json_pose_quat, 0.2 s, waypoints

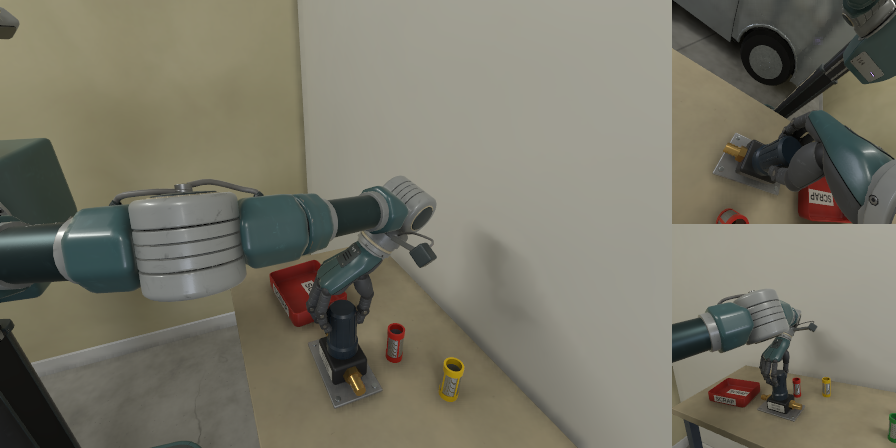R 568 -160 118, 0 0 -100, -100 -2 0, 41, tips 16 19 124, 22 75 126, 3 75 126, -12 69 122, -28 70 109. Base. Camera 455 -590 535, 21 86 -46, 97 -24 -1
{"arm": {"position": [0.568, -0.160, 0.118], "rotation": [0.000, -0.715, 0.699, 0.002], "gripper": 0.041, "thumb": [0.016, 0.019, 0.124], "index": [0.022, 0.075, 0.126], "middle": [0.003, 0.075, 0.126], "ring": [-0.012, 0.069, 0.122], "little": [-0.028, 0.070, 0.109]}, "base": [0.000, 0.000, 0.000]}

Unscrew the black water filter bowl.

{"arm": {"position": [0.569, -0.159, 0.118], "rotation": [-0.003, -0.867, 0.498, 0.000], "gripper": 0.026, "thumb": [0.018, 0.059, 0.110], "index": [0.020, 0.050, 0.119], "middle": [0.004, 0.060, 0.121], "ring": [-0.012, 0.068, 0.122]}}
